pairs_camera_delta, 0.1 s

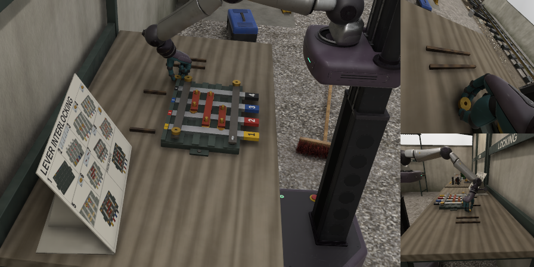R -88 -223 1843, -6 80 60, 78 -34 53, 21, tips 15 28 124, 24 64 126, 6 65 125, -10 40 64, -21 39 57. Base. Camera 951, 5 -80 -60

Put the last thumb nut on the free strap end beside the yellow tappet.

position x=+2 y=-21 z=-17 rotation rx=+0.1 ry=-1.7 rz=-1.4 grip=-15 thumb thumb_x=+2 thumb_y=+16 thumb_z=-5 index index_x=-2 index_y=-10 index_z=-3 middle middle_x=+0 middle_y=-7 middle_z=-3 ring ring_x=+0 ring_y=+0 ring_z=-3 little little_x=+1 little_y=+0 little_z=-2 | base forward=+0 left=+0 turn_left=+0.0
